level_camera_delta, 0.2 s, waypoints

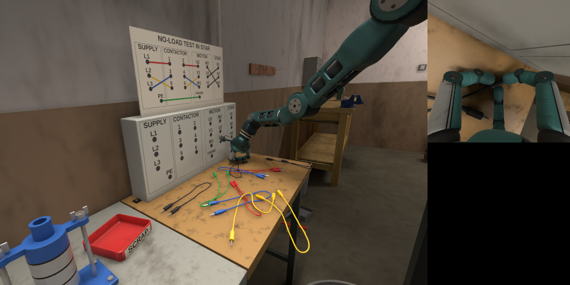R 100 375 999, -19 85 49, 65 -27 71, 17, tips 0 -17 137, 15 9 137, -15 9 137. Base. Camera 381, -1 27 96, 100 4 0

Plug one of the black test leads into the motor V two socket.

R500502499500500500495t500500500i495497500m501500500
